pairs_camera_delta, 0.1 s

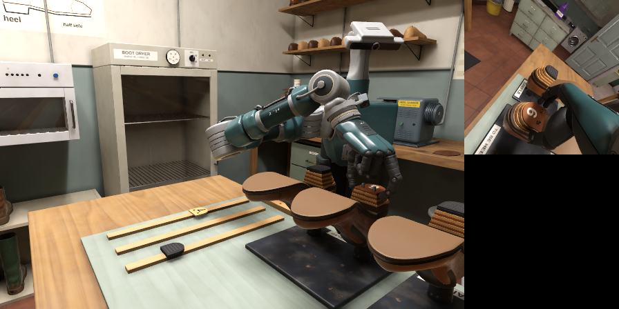R 279 67 606, 0 97 22, 56 18 -81, 54, tips 15 12 124, 24 81 126, 7 81 125, -10 43 56, -22 42 51. Base. Camera 1208, 1 -97 -23

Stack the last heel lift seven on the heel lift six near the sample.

position x=+0 y=+0 z=+0 grip=+1 thumb thumb_x=+0 thumb_y=+0 thumb_z=+0 index index_x=+0 index_y=+1 index_z=+0 middle middle_x=+0 middle_y=+0 middle_z=+0 ring ring_x=+0 ring_y=-2 ring_z=+5 little little_x=+0 little_y=-2 little_z=+4 | base forward=+0 left=+0 turn_left=+0.0
